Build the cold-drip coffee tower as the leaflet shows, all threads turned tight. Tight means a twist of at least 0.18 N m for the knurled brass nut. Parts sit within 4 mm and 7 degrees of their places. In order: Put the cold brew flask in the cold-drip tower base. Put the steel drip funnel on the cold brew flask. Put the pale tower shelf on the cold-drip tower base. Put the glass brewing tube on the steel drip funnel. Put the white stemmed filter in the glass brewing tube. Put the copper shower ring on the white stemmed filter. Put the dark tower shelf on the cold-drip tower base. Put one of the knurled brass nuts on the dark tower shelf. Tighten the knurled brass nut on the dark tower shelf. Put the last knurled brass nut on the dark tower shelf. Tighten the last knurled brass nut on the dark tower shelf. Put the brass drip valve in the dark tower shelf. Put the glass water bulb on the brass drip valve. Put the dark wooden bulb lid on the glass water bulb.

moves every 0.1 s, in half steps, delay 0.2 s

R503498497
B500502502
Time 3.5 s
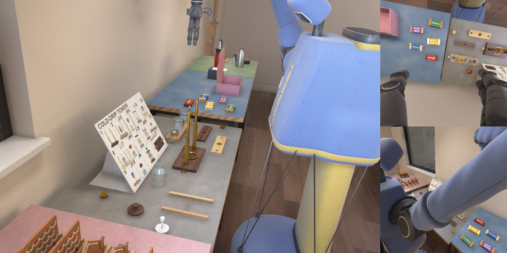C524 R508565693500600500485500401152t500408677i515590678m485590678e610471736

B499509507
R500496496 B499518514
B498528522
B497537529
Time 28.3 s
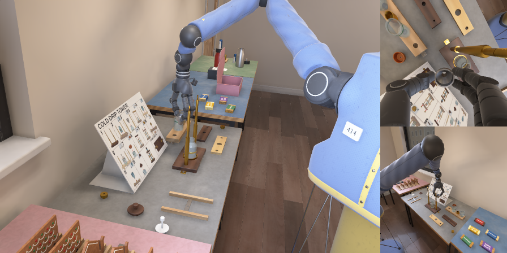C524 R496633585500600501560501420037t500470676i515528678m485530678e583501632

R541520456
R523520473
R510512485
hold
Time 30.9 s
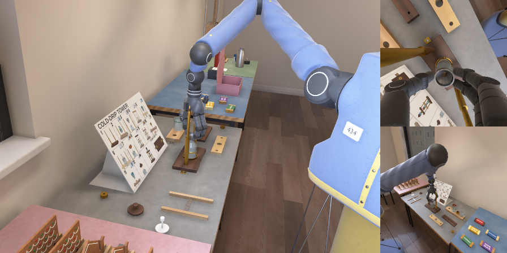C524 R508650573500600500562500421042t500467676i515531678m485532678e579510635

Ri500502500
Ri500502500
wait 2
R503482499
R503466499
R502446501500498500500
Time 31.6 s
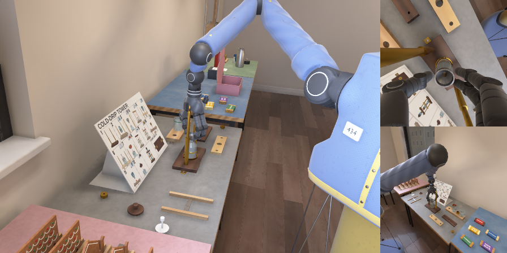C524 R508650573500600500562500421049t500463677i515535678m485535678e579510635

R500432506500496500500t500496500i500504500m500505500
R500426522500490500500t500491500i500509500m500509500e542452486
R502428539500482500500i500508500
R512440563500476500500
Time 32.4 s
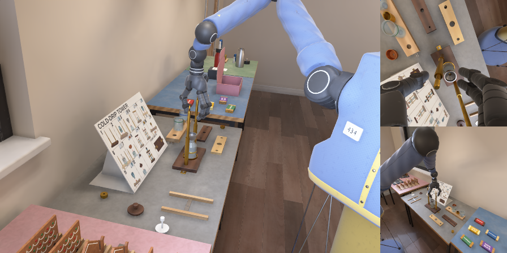C524 R510628586500600500574500433066t500455676i515543678m485543678e598494632

R576562548502474501500
R572582534502474501500
R566590523500474500500
R561596515501474498500
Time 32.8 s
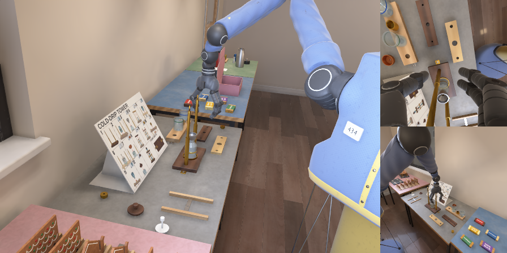C524 R525635599500600500586500449066t500455676i515544678m485544678e613492633

R558598512503476499500
R550590509502480501500
R538574508500484500500
R526552504500488500500
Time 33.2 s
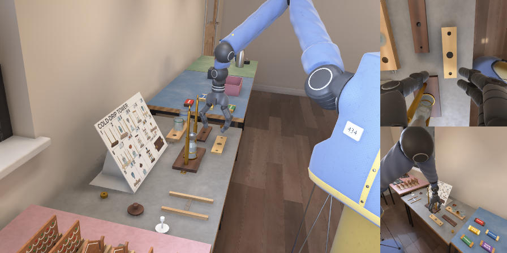C524 R539659604500600500595500467067t500455676i515544678m485544678e613500639

R515534501
R507516498502498501500
R503504499
hold
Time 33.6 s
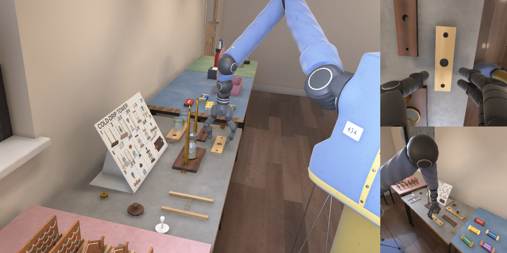C524 R544669605500600500597500474067t500455676i515544678m485544678e611504640

hold
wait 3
R499498497
hold
hold
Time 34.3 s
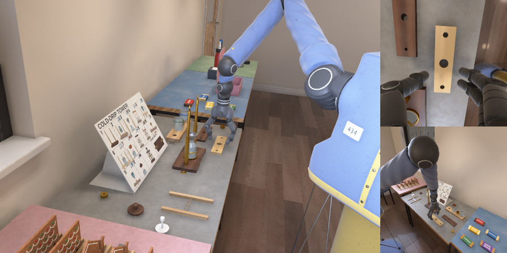C524 R544670605500600500597500474067t500455676i515544678m485544678e610504641

hold
R500508500
R500520500500498500500
R500532500
R500536500t500504500i500496500m500496500
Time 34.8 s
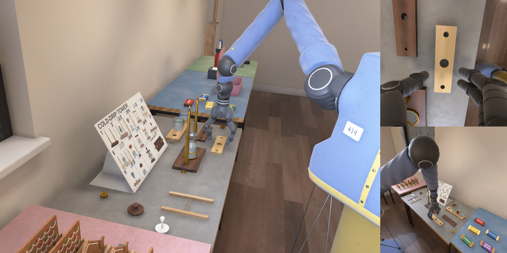C524 R543670605500600500597500474067t500455676i515544678m485544678e610505641

R500530500t500511500i500489500m500489500
R501520498t500503500i500498500m500498500
R501508498t500502500i500498500m500498500
Rt500505500i500495500m500495500
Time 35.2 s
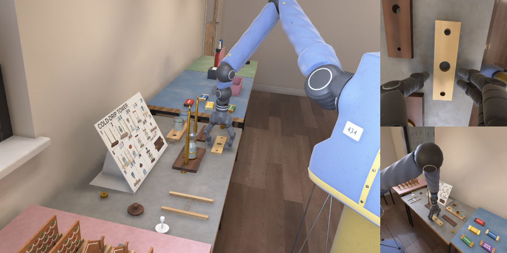C524 R543678605500600500597500475055t500460677i515538678m485538678e605510643

Rt500504500i500496500m500496500
Rt500505500
Rt500501500i500499500m500499500
Rt500505499i500496500m500497500
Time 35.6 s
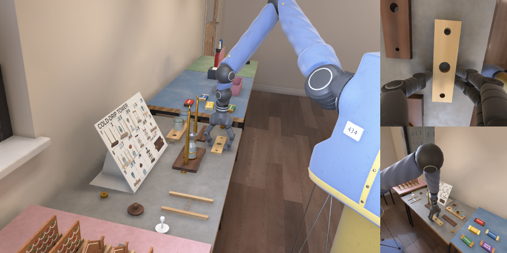C524 R543679605500600500597500475051t500463677i515536678m485536678e604510643

Rt500509498i500493499m500494499
Rt500510498m500493499
R501500498t500510498i500492499m500492499
R501488498
R500468494i500491498
R500438483i500492498
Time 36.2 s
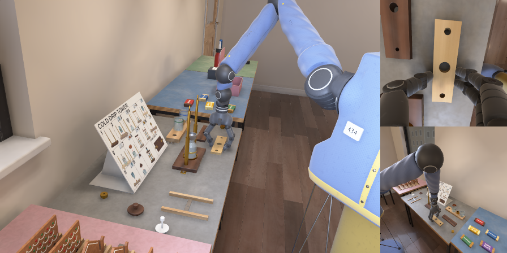C524 R543679605500600500597500475047t500465676i515535678m485535678e605510643

R501414468500498500500
R502400451
R499396435500498500500e532458478
R496396428500496500500
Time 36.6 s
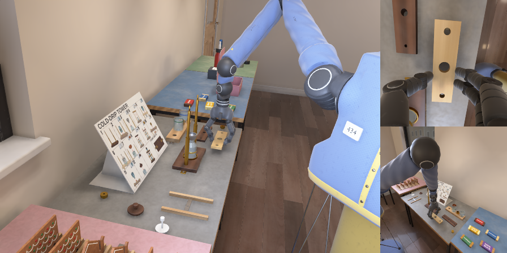C524 R543668602500600500597500476047t500465676i515535678m485534678e610503640

R494396427498496499500
R488396427
R478396429498498499500e507488492
R466396433e495510507
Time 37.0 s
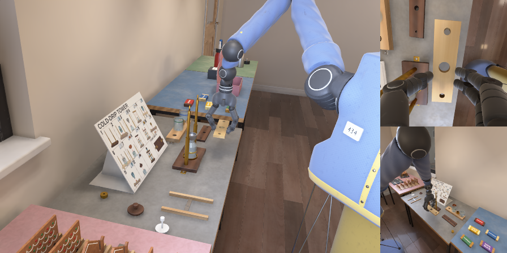C524 R542643587499600501598501478047t500465676i515535678m485534678e617491632

R453398443e484502498
R441398447498502499500e464514503
R438400450e454516504
R440410455500502500500e451500494
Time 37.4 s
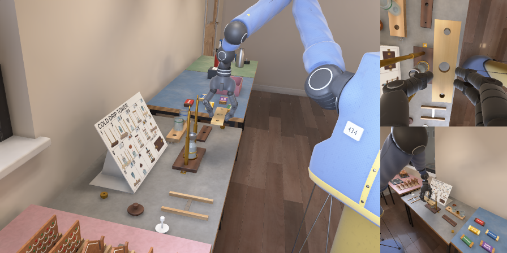C524 R534622574499600500598501479047t500465676i515535678m485534678e614491632

R445424459500502500500e453482478
R455448468498502499500e461484479
R468470477
R485486488
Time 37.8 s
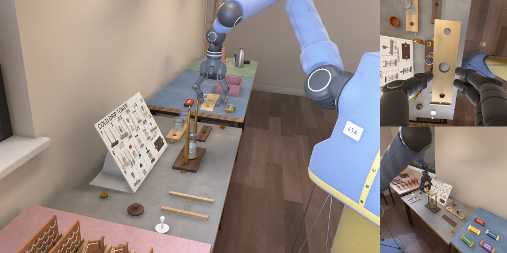C524 R522605565500600501597500477047t500465676i515535678m485534678e605488629

hold
R503496499
hold
hold
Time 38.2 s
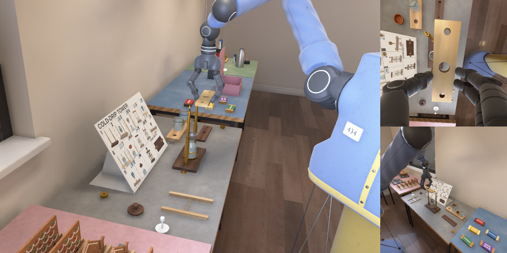C524 R519603563500600500597500477047t500465676i515535678m485534678e603487628

hold
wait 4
R504496500
hold
hold
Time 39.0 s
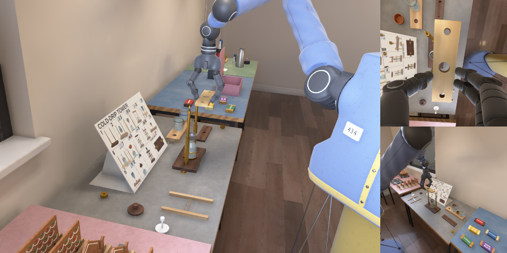C524 R518602563500600500597500477047t500465676i515535678m485534678e603487628

hold
R490498503
R476496506
R457496511
